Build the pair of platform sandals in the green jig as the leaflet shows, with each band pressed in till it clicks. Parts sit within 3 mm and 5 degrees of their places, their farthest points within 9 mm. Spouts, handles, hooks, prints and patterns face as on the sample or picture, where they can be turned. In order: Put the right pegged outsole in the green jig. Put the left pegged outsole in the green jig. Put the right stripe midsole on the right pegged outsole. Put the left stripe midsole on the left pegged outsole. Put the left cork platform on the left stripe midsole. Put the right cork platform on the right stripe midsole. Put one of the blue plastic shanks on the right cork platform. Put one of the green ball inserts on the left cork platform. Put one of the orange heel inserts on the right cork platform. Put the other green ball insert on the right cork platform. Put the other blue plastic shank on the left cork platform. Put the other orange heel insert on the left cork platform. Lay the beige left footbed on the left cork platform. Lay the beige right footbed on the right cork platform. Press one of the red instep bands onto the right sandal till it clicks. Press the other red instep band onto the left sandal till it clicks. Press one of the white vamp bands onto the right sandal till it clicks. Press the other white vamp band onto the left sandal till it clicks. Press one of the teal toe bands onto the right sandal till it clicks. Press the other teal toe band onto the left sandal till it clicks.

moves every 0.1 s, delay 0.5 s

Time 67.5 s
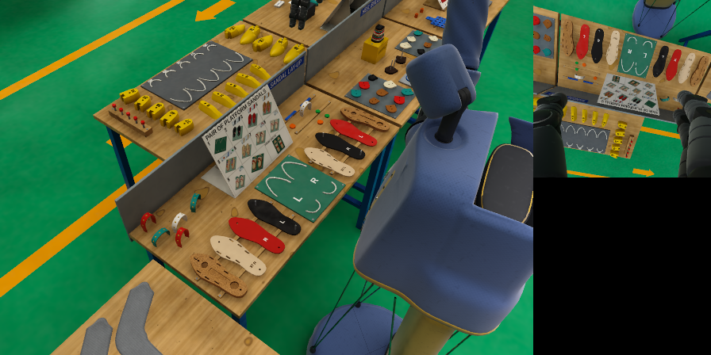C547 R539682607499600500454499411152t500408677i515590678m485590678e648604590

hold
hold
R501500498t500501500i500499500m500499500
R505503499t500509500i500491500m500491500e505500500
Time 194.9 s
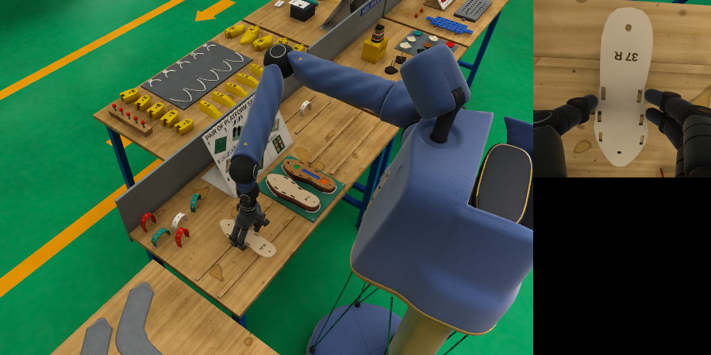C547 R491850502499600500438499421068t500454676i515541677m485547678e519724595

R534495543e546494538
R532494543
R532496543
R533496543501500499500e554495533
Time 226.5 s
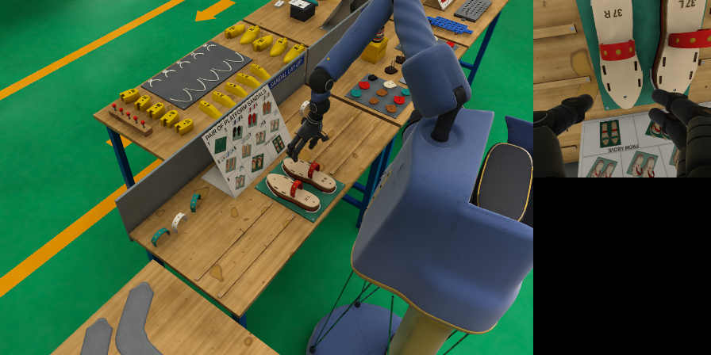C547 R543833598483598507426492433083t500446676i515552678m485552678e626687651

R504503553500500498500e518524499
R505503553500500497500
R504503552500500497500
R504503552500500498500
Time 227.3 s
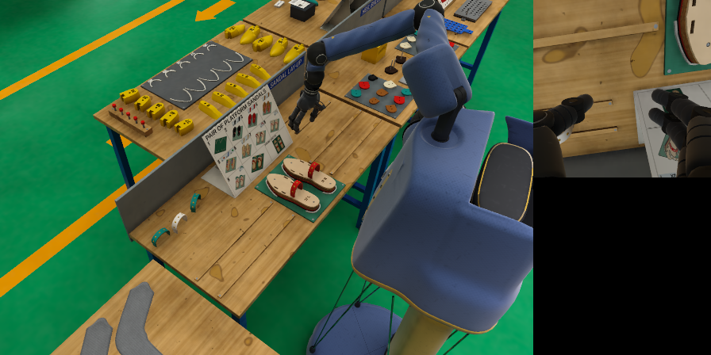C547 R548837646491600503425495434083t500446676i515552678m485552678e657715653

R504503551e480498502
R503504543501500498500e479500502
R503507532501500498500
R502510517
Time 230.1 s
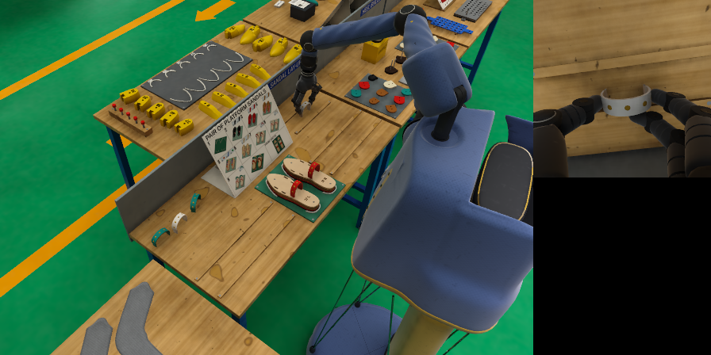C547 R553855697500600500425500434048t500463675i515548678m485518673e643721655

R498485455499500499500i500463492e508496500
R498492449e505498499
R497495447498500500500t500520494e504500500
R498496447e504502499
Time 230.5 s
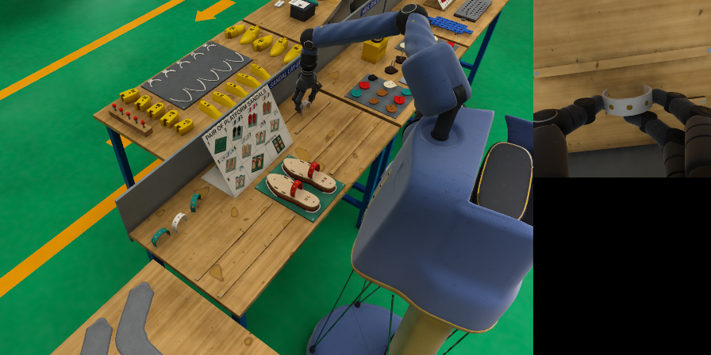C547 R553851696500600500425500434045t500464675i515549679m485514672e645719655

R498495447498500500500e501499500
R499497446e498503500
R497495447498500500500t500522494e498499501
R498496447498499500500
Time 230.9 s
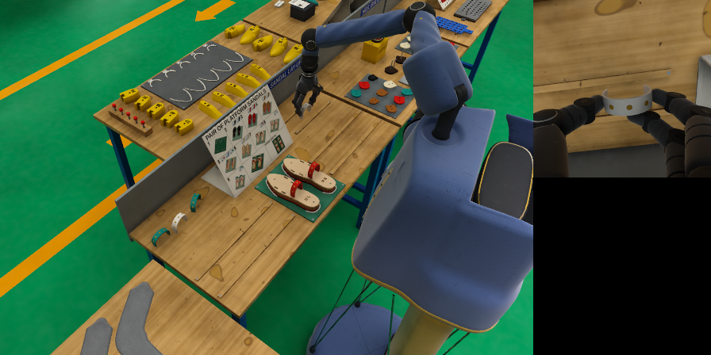C547 R552844678500600500425500434047t500464675i515549679m485518673e650717654

R498495447t500525493i500460491m500497499
R498496447498500500500t500528491i500457489m500495498
R498497447t500530490i500456489m500493498e487500501
R498496447498500500500i500455488e485499501
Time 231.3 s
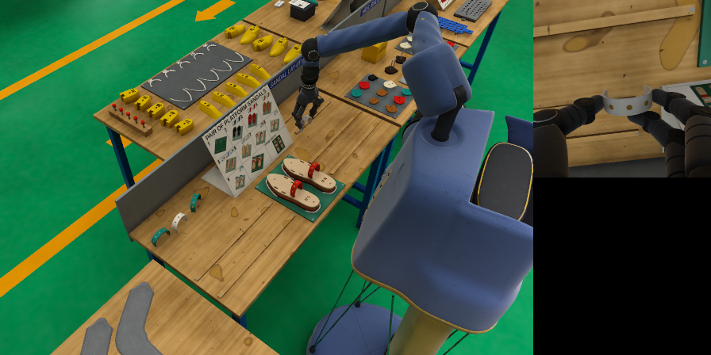C547 R551843655500600499425499434047t500464675i515549679m485518673e652717654

R498495448498500500500e484499501
R498496448498499500500e481500501
R498496448498499500500e479500501
R498498453e479500501
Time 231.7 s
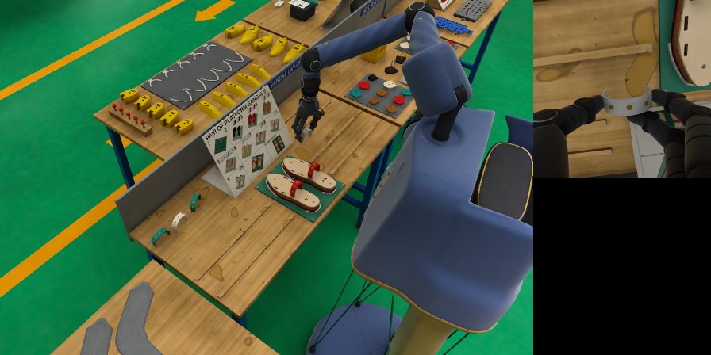C547 R550842632500600497426498433046t500464676i515549679m485516673e649718655

R499500462498500500500
R500504475
R500507488
R500505495
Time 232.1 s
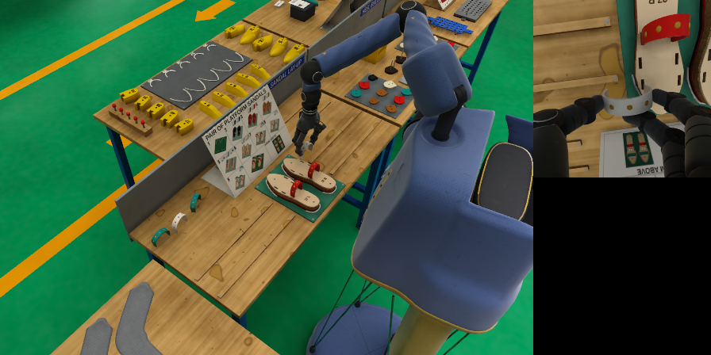C547 R549841610499600496426497433043t500465676i515549679m485511671e640717655

hold
hold
R500498499502500501500
R500500500503501501500
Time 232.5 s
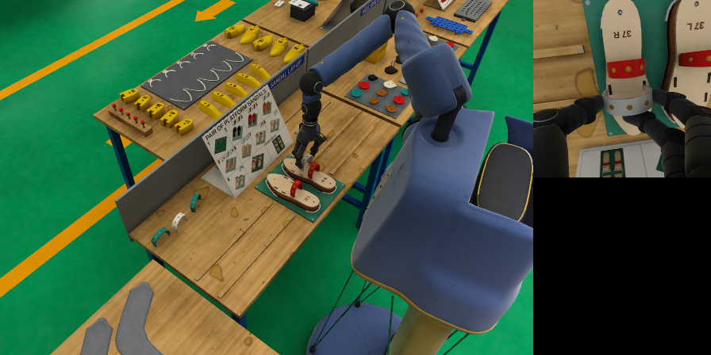C547 R548842593499600494426496433043t500465676i515549679m485511671e630717655

R501503499
R501506499501500500500
R500508499
R500507499
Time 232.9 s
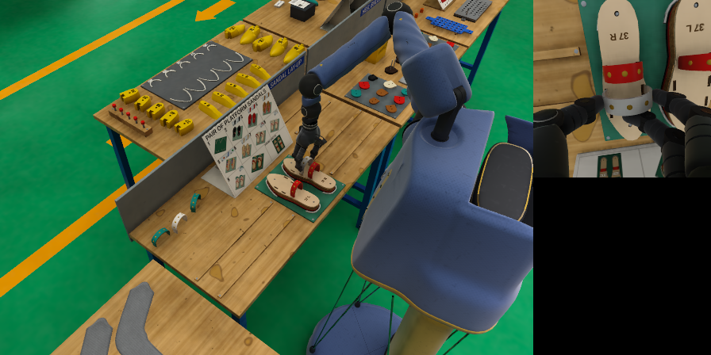C547 R548844592500600494426495433043t500465676i515549679m485511671e629718655

R501503498
R501500498
hold
hold
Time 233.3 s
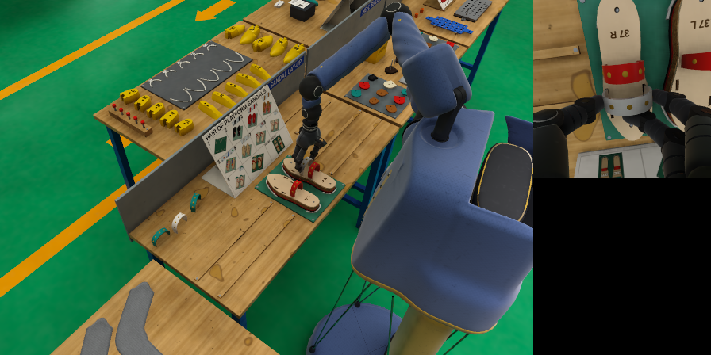C547 R548845593499600496426497433043t500465676i515549679m485511671e628719655

R500503499
R501507499
R501510500
R501513500t500533488i500459491
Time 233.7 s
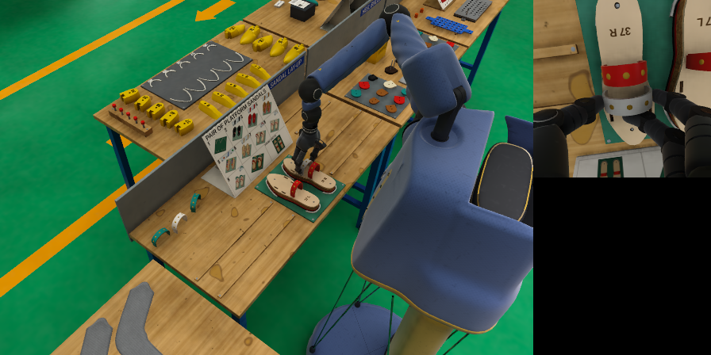C547 R548848592499600497426497433043t500465676i515549679m485511671e628720655

R501513499
hold
hold
hold
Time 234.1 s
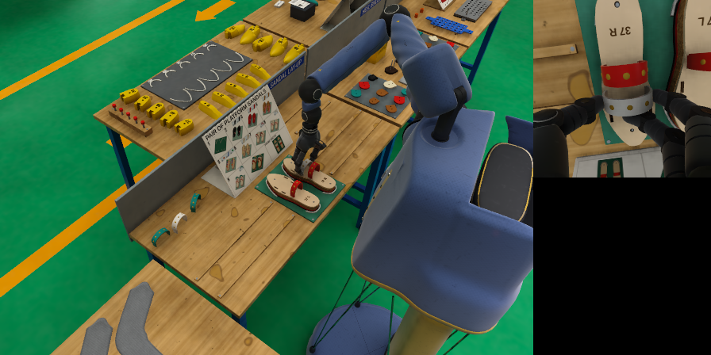C547 R548849593499600496426497433043t500465675i515550678m485511671e628720655

R500507498
R501502499e499499500
R501498499e502496500
R501494499
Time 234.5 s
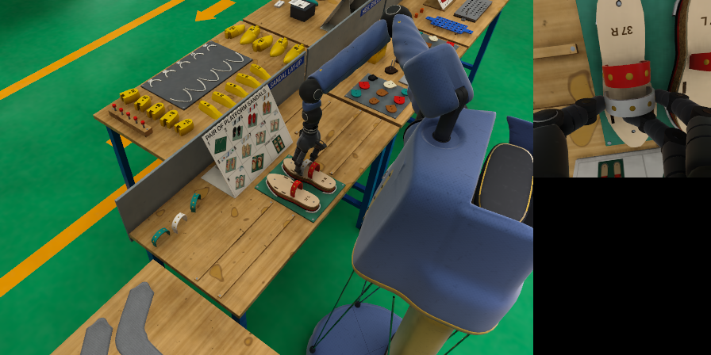C547 R548849593498600496426496433042t500467674i515552678m485511671e628721655

R501494499
Rt500527490i500454490
hold
hold
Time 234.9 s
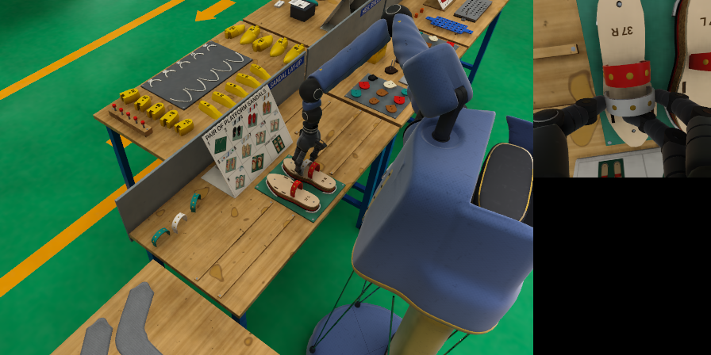C547 R548849593498600496426496433041t500468674i515553678m485511671e629720655

hold
R500499498t500521493i500464494
R500501498t500507498i500487499
Rt500499500i500501500m500501500
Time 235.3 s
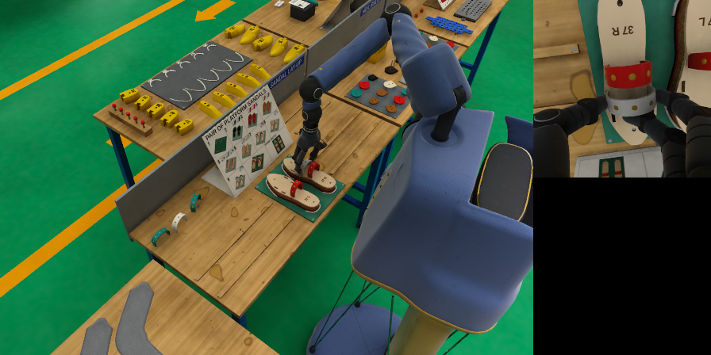C547 R548848593499600496426496433041t500469674i515554679m485511671e629720655

Rt500498500i500502500m500502500
Rt500498499i500503500m500504500
R500498498t500497500i500504501m500505501
R499493497t500483501i500512500m500526505
R498487496t500490501i500505499
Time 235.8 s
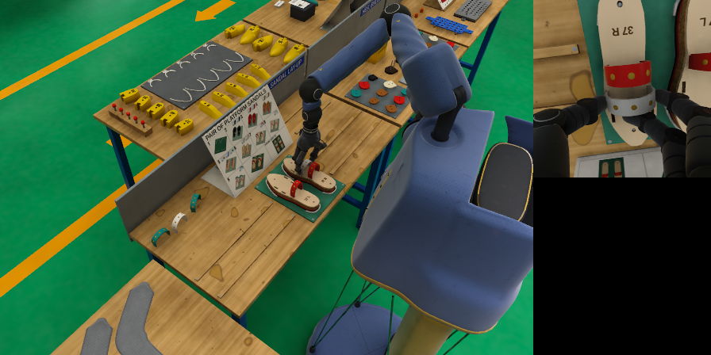C547 R548848593499600497426497433042t500468675i515555679m485511671e628720655

R496478495t500488501i500507498m500527504
R491472493501500501500i500501499m500517502
R479474487501499502500t500495501i500499500m500511502e480486497
R467479479501498502500i500496500m500506501
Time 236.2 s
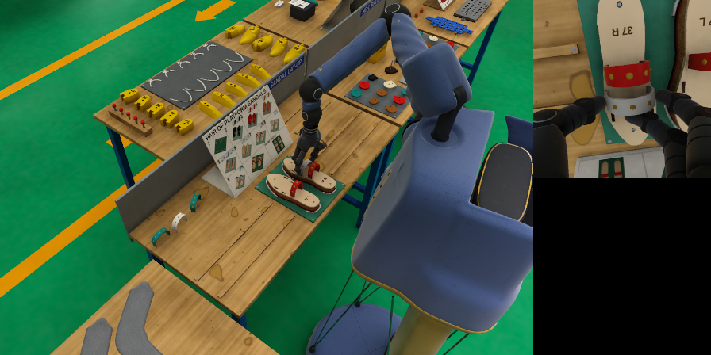C547 R548848593499600497426497433050t500464675i515559679m485516672e628720655

R460486474502498502500i500494500
R456491472502498503500i500493500
R455493472502498503500i500493500e449494489
R457493472502498503500i500493500e448493485
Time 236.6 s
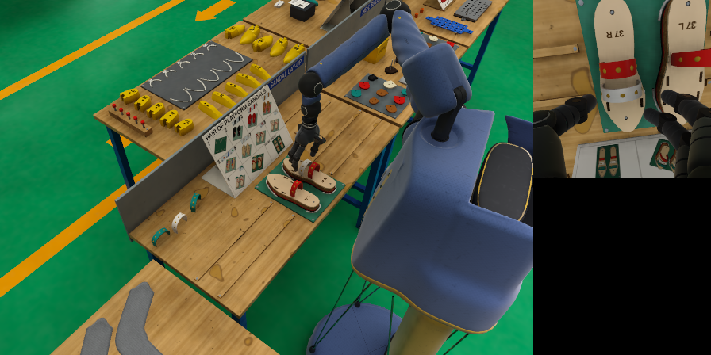C547 R545838591497600497426496433082t500451676i515566678m485545677e627716655

R457493471502498504500i500493500e450495483
R456494471502498504500i500494500
R456495471502498504500
R456497471502498504500
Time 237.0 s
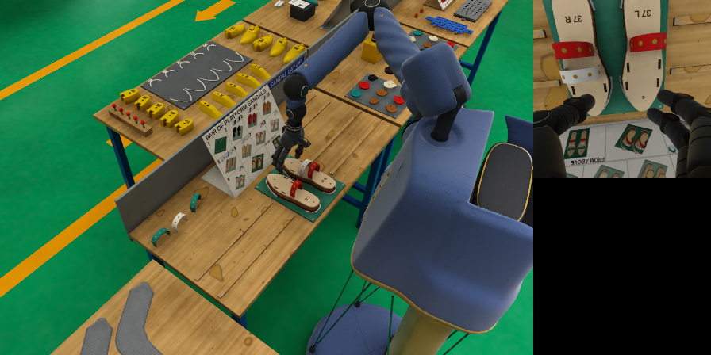C547 R526833580494600500428495430083t500449677i515559678m485549678e606712652

R455497472503497504500e455499476
R455498472503497503500i500499500e456496474
R456499471502498503500e459500474
R456500471502498504500e462504474
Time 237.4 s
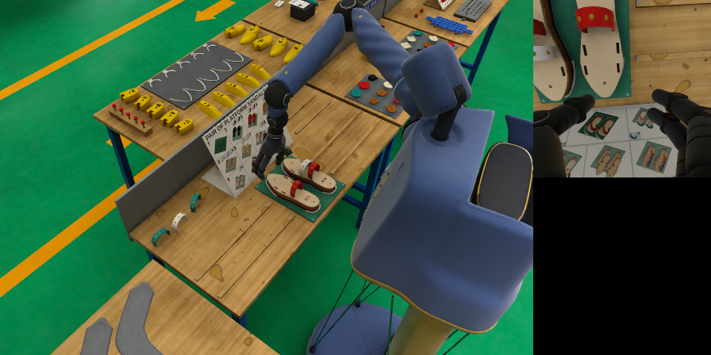C547 R506831568489599503431495428079t500449677i515552678m485549678e582708644

R456501471502498504500e463505473
R457503472503498504500e463506470
R456503472503498504500e466506471
R456505471502498504500e467508469
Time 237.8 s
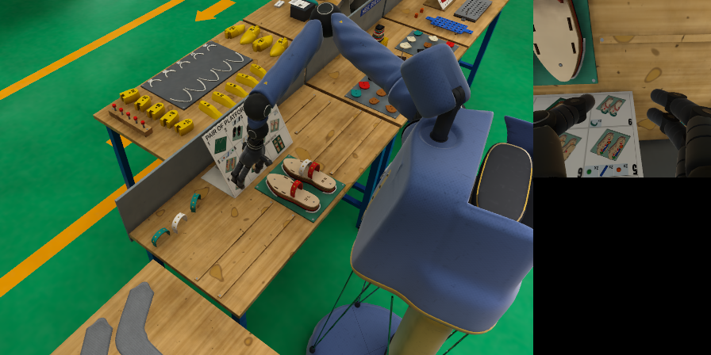C547 R486830556485599506434494425078t500449677i515550678m485549678e560707633

R456505471502498504500e468507467
R456506472503497504500
R456505472503497504500
R457506472503498504500
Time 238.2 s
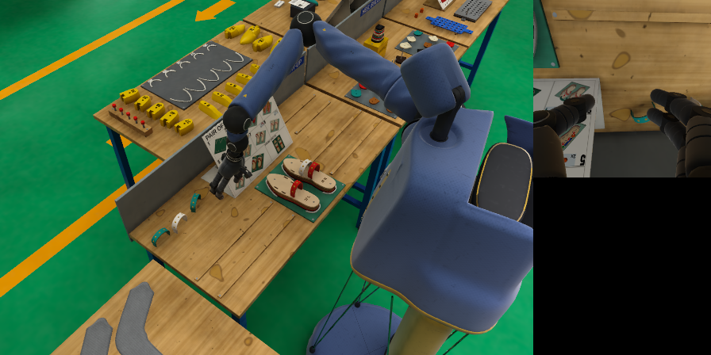C547 R466832543480598509436494423078t500449677i515550678m485549678e542708620

R460508476502498504500e476511468
R465511480502498503500e480511471
R474515487e485513477
R481518493501500502500
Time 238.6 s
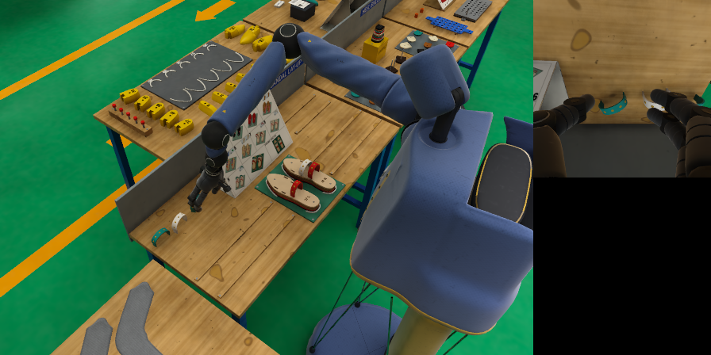C547 R446835531476596512439494421078t500449677i515550678m485549678e527711604

R488515498
R495511501
R500507500
hold
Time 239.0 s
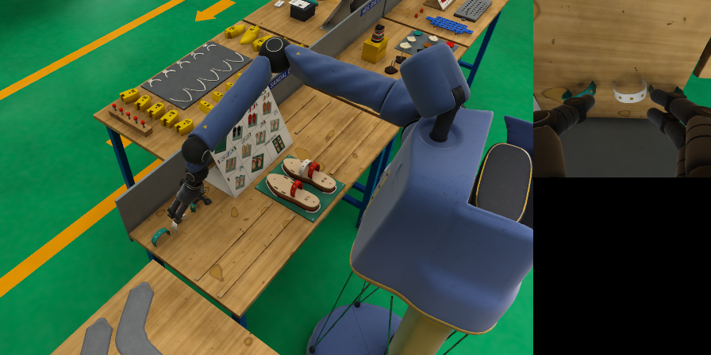C547 R429839521473595514442495419078t500449677i515550678m485549678e516714589

hold
hold
R498504500
R496510501
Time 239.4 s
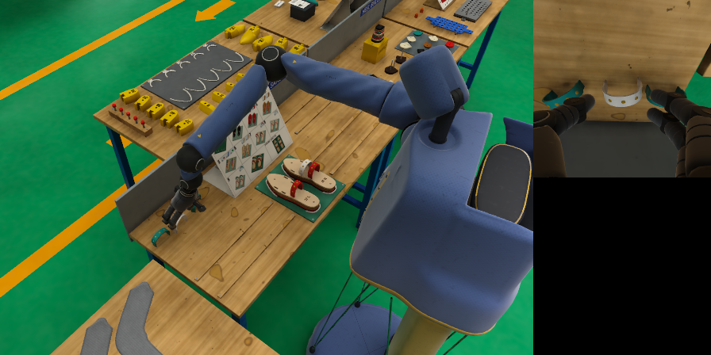C547 R424846521471595515441495419078t500449677i515550678m485549678e513720584

R496514502500500501500
R496515502t500504500i500496500m500496500
R497513501t500512500i500488500m500488500
R497509500t500512500i500488500m500488500
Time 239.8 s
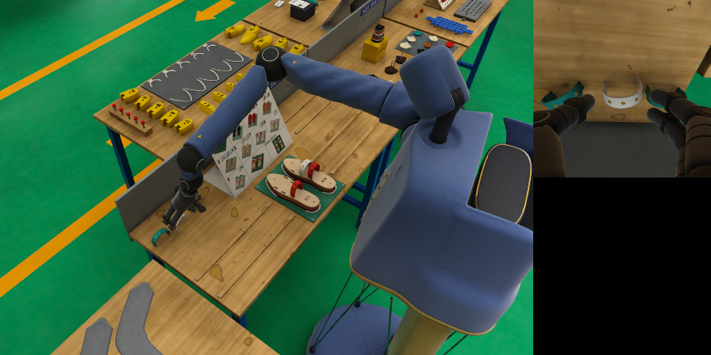C547 R424846521471595514441494419078t500449677i515550678m485549678e513720584

R498504499t500511500i500488500m500489500
R500502499t500508498i500494499m500497499
Rt500521495i500484497m500489497
Rt500533489i500473493m500480494
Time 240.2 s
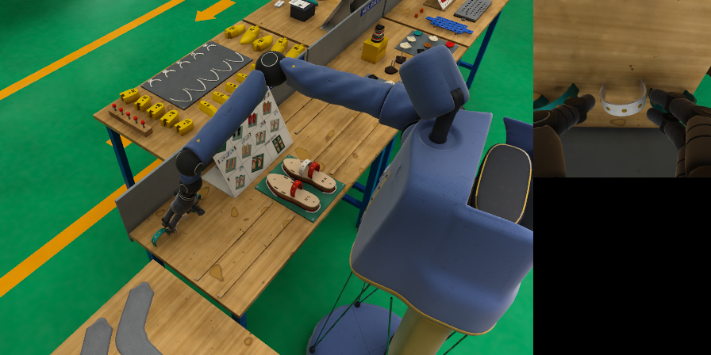C547 R422853522471594514441494419075t500451677i515548678m485547678e512725584

Rt500533490i500471493
Rt500535489i500463491m500484496
R502500498i500458489m500492498
R503495498i500457489m500495499
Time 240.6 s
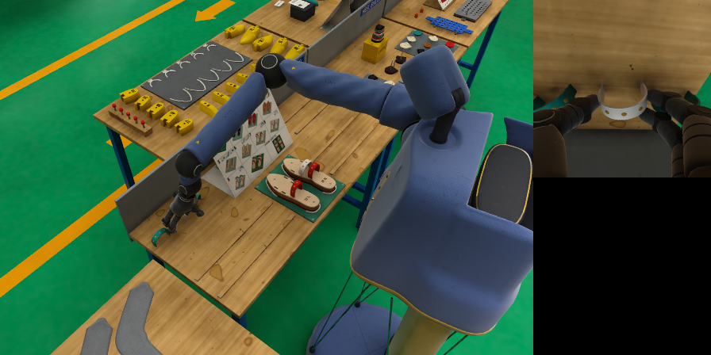C547 R421854523470594514441494419060t500457677i515544678m485536678e512726583

R506490498t500530490i500463493m500500501e498492500
R515481499t500528491i500465493m500501501
R524476503500501500500t500526492i500465493m500501501
R536481510500502500500t500524493i500461492
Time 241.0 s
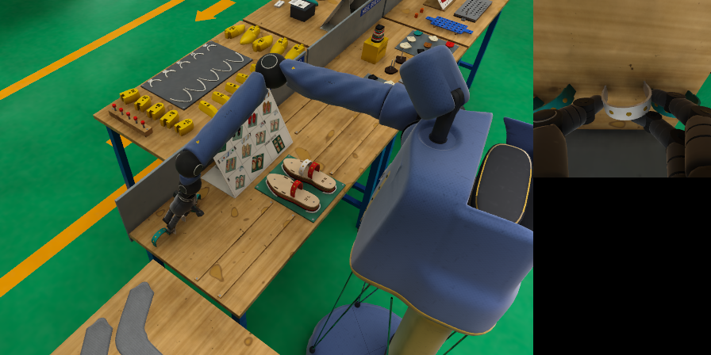C547 R421854523470594514441493419047t500464675i515548678m485519673e512727584

R545487516500502499500t500523493i500461491
R548493518499502499500t500522493e521493531
R548495519499503499500m500500499
R548496519499503499500t500522494
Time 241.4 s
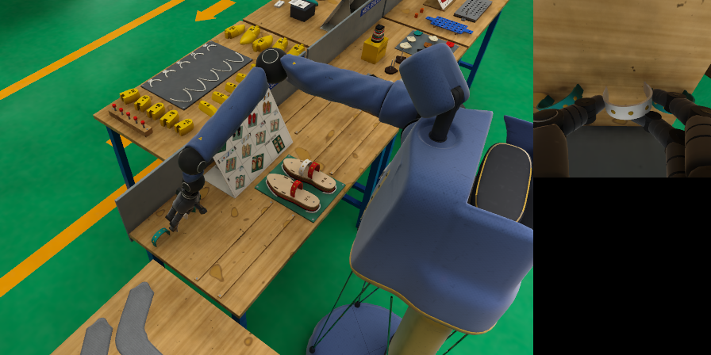C547 R425849523470594514441494419047t500465675i515550679m485521675e513722585

R549497519499503499500
R549497520t500523493i500459490e527497530
R549497520500502499500e526495527
R548496519500503499500e528497527
